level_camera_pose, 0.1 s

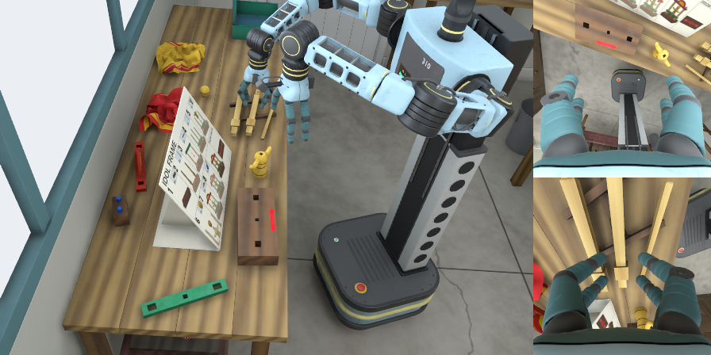R 31 1009 1360, -2 100 -8, 99 1 -16, 40, tips 19 -28 131, 19 29 131, -19 29 131, -19 -29 131. L 109 752 942, 0 100 0, -30 0 95, 112, tips 19 66 131, 19 -66 131, -19 -66 131, -19 66 131. Base. Camera 1098, 5 71 70, 100 -7 0
R508752590498600492599501484040t500500500i500500500m500500500r500500500 L527688486500600500470500595112t500500500i500500500m500500500r500500500 B500500500

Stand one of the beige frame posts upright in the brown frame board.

R507756590497600492599502489032t500501500i500498500m500498500r500502500
